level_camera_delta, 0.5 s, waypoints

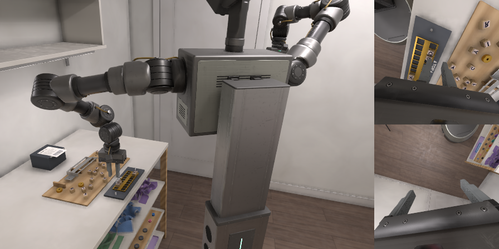R 483 252 1386, 0 100 0, -96 0 -30, 110. L -303 673 969, 0 100 0, -99 0 11, 24. Base. Camera 742, 2 39 92, 100 -4 0

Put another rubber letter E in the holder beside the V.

R499499499500500500500 L365500450500404500500
